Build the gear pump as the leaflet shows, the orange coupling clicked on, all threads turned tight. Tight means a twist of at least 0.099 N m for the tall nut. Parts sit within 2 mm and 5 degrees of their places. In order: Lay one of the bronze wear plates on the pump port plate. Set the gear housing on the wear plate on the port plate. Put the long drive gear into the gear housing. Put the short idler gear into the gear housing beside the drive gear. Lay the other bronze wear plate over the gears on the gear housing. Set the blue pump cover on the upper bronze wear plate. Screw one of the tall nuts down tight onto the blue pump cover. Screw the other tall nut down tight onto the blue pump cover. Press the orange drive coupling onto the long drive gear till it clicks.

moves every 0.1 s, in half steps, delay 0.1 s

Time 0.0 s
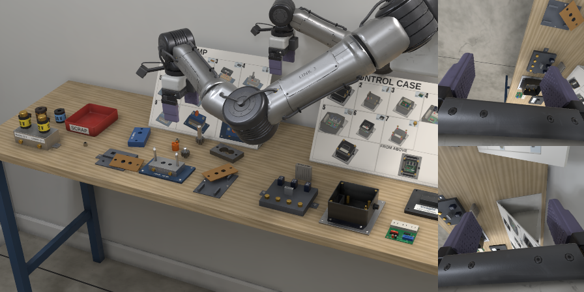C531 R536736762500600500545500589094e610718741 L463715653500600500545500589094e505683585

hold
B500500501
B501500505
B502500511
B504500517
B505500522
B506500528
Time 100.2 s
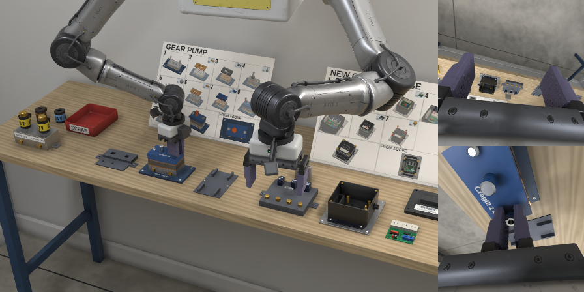C531 R451784716500600500571500571012e382694721 L516702544500600500406500534094e578670595

R502500499500622500500
R499500498500624500500
R499500498500622500500
R499500498500622500500
R499500498500622500500
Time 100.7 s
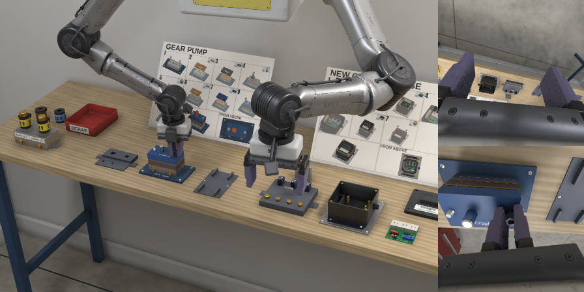C531 R451784716500600500595500469012e385693737 L516702544500600500406500534094e579670595

R499500498500622500500
R499500498500622500500
R499500498500622500500
R499500498500622500500
R499500498500622500500
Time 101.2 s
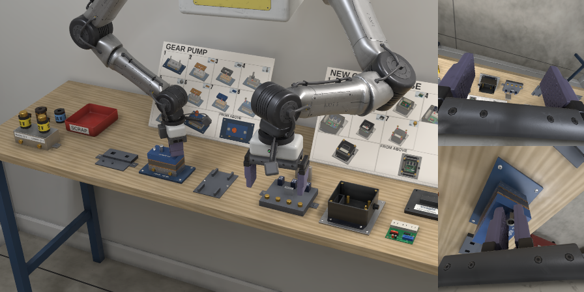C531 R451784716500600500517500401012e393693752 L516702544500600500406500534094e579670595

R499500498500622500500
R499500498500622500500
R499500498500622500500
R499500498500622500500
R499500498500620500500
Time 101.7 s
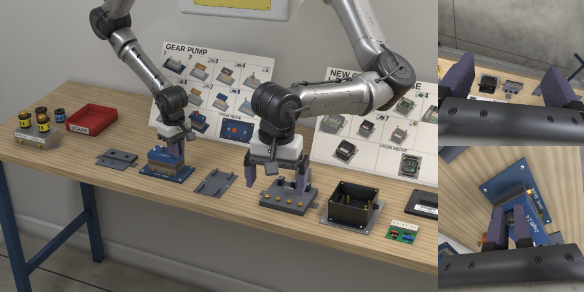C531 R451784716500600500420500440012e406692767 L516702544500600500406500534094e579670595

R499500498500620500500
R499500498500622500500e595496545
R499500498500624500500
R499500498500622500500
R500500500500614500510
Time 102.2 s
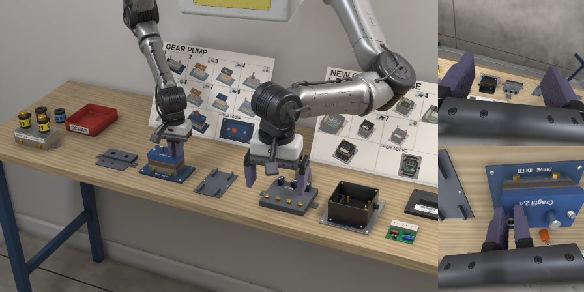C531 R451784716500600500410500543012e430691779 L516702544500600500406500534094e579670595

R500500500500572500508
R500500500500528500500
hold
hold
R500500500
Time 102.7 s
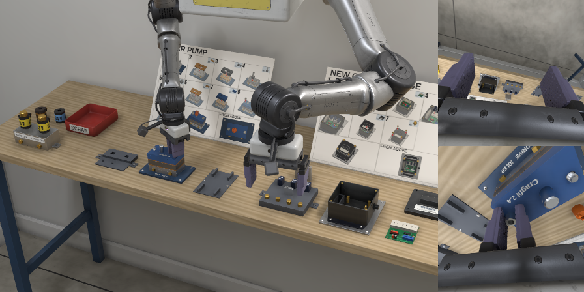C531 R451784716500600500446500584020e447690782 L516702544500600500406500534094e579670595

hold
hold
hold
hold
R499500498500452500500
R499500498500404500500
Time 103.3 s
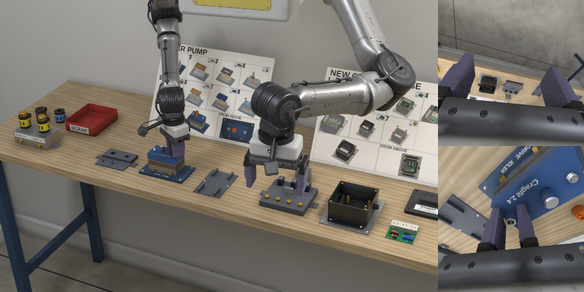C531 R451784716500600500445500584020e446690782 L516702544500600500406500534094e578670595

R496498499500378500500
R501498502499376498500e374504462
R503500501499378498500
R500500500500378500500
R500500500500378500500
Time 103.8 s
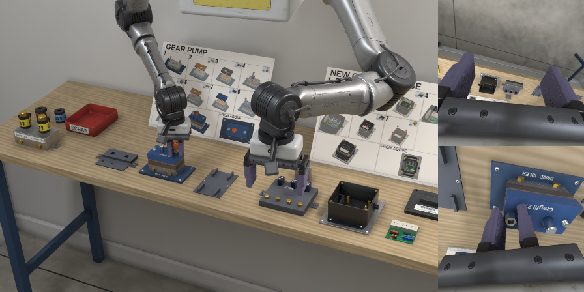C531 R451784716500600499400500501020e418691775 L516702544500600500406500534094e579670595

R500500500500378500500
R500500500500380500500
R500500500500378500500
R500500500502378499500
R500500500502378499500
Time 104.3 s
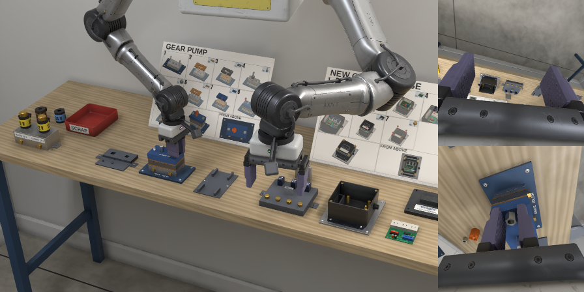C531 R451784716500600499453499411020e399692760 L516702544500600500406500534094e578670595

R502500499500378500500
R500500500500380500500
R500500500500380500500
R499500498500378500500
R500500500500378500500
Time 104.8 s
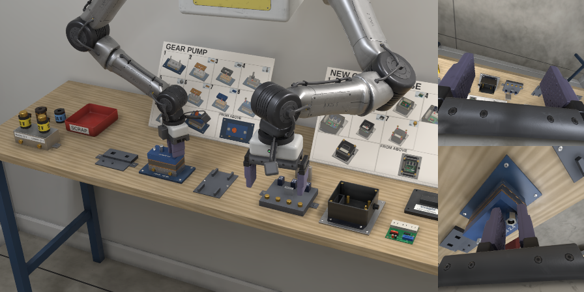C531 R451784716500600500557500418020e389693746 L516702544500600500406500534094e578670595

R502500499500378500500
R502500499500378500500
R501500497500378500500
R500500500500378500500
R500500500502378499500
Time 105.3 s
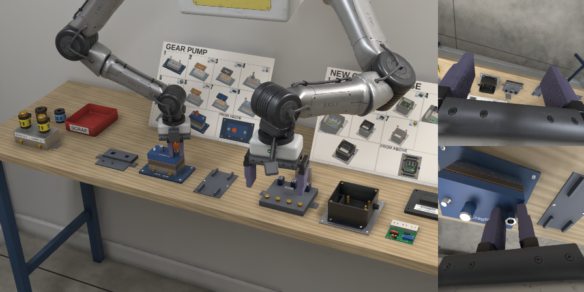C531 R451784716500600499599500512020e384694731 L516702544500600500406500534094e578670595

R500500500502380499500
R500500500500388500480
R500500500500426500500
R500500500500470500500
hold
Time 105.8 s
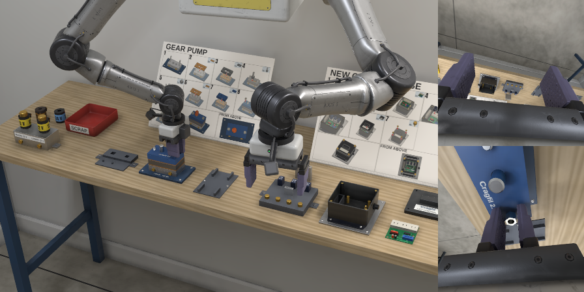C531 R451784716500600500547500588020e382694716 L516702544500600500406500534094e579670595

hold
hold
hold
hold
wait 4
R501500497500548500500
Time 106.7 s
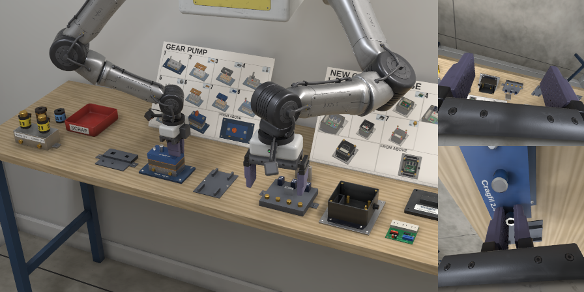C531 R451784716500600500545500589012e382694716 L516702544500600500406500534094e578670595

R501500497500598500500
R501500497500622500500
R501500497500622500500
R501500497500624500500
R501500497500624500500
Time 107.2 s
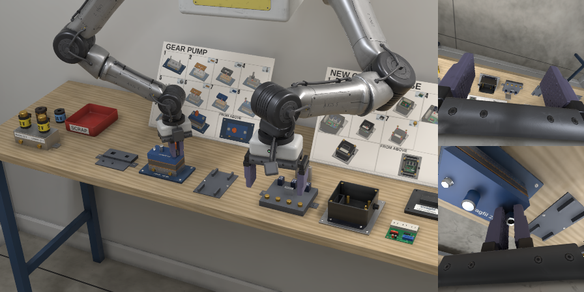C531 R451784716500600500597500523012e383694728 L516702544500600500406500534094e578670595

R501500497500622500500
R501500497500622500500
R501500497500624500500
R501500497500624500500
R501500497500622500500
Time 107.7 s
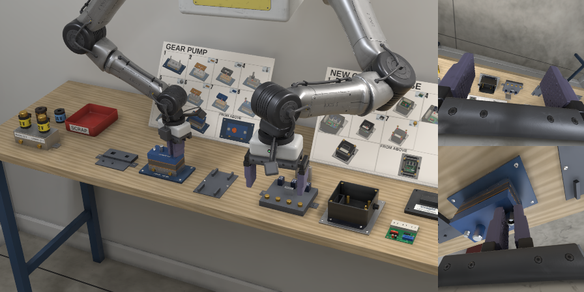C531 R451784716500600500565500424012e388693743 L516702544500600500406500534094e579670595

R501500497500622500500
R501500497500622500500
R501500497500624500500
R501500497500622500500
R501500497500622500500
